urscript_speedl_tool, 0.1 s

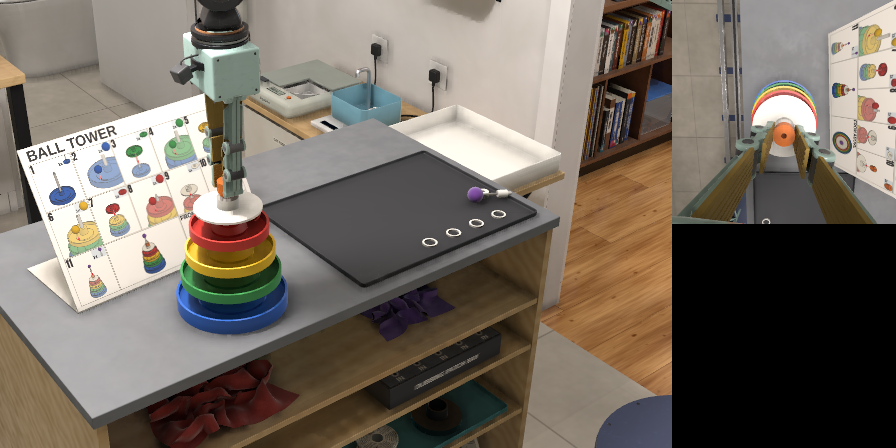R -174 773 1486, 0 100 0, -50 0 86, 32. Base. Camera 1888, 1 50 87, 100 -1 0

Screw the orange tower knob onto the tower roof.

speedl(in_tool([0.000, 0.000, 0.000, 0.00, 0.01, 1.56]), a=5)
rq_move(255)
set_base([0.000, 0.000, 0.00])
